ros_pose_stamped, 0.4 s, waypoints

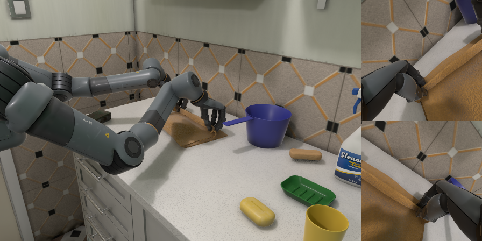R 735 -163 948, 10 -3 -99, 98 -19 10, 1, tips 16 35 125, 24 52 125, 6 53 126, -13 48 121. L 767 60 944, 9 -2 -100, -98 18 -9, 1, tips 16 -36 124, 24 -53 124, 6 -54 125, -13 -48 121. Camera 8 -839 1398, 59 70 -40, 76 -64 0
right_pose: {position: {x: 0.7347, y: -0.1630, z: 0.9483}, orientation: {x: 0.770, y: 0.636, z: 0.029, w: 0.041}}
right_gripper: {position: 0.0013}
right_thumb: {thumb_x: 0.0160, thumb_y: 0.0347, thumb_z: 0.1246}
right_index: {index_x: 0.0239, index_y: 0.0518, index_z: 0.1253}
right_middle: {middle_x: 0.0056, middle_y: 0.0532, middle_z: 0.1256}
right_ring: {ring_x: -0.0126, ring_y: 0.0475, ring_z: 0.1212}
left_pose: {position: {x: 0.7665, y: 0.0602, z: 0.9443}, orientation: {x: -0.638, y: 0.769, z: -0.037, w: 0.030}}
left_gripper: {position: 0.0010}
left_thumb: {thumb_x: 0.0157, thumb_y: -0.0363, thumb_z: 0.1238}
left_index: {index_x: 0.0241, index_y: -0.0533, index_z: 0.1242}
left_middle: {middle_x: 0.0056, middle_y: -0.0543, middle_z: 0.1253}
left_ring: {ring_x: -0.0127, ring_y: -0.0481, ring_z: 0.1206}

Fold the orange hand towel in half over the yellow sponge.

right_pose: {position: {x: 0.7329, y: -0.1655, z: 0.9462}, orientation: {x: 0.771, y: 0.635, z: 0.027, w: 0.042}}
right_gripper: {position: 0.0840}
right_thumb: {thumb_x: 0.0172, thumb_y: -0.0090, thumb_z: 0.1229}
right_index: {index_x: 0.0281, index_y: 0.0975, index_z: 0.1255}
right_middle: {middle_x: 0.0056, middle_y: 0.1003, middle_z: 0.1248}
right_ring: {ring_x: -0.0170, ring_y: 0.0968, ring_z: 0.1219}
left_pose: {position: {x: 0.7659, y: 0.0630, z: 0.9421}, orientation: {x: -0.638, y: 0.768, z: -0.034, w: 0.032}}
left_gripper: {position: 0.0794}
left_thumb: {thumb_x: 0.0168, thumb_y: 0.0047, thumb_z: 0.1235}
left_index: {index_x: 0.0280, index_y: -0.0962, index_z: 0.1255}
left_middle: {middle_x: 0.0056, middle_y: -0.0958, middle_z: 0.1255}
left_ring: {ring_x: -0.0170, ring_y: -0.0952, ring_z: 0.1222}
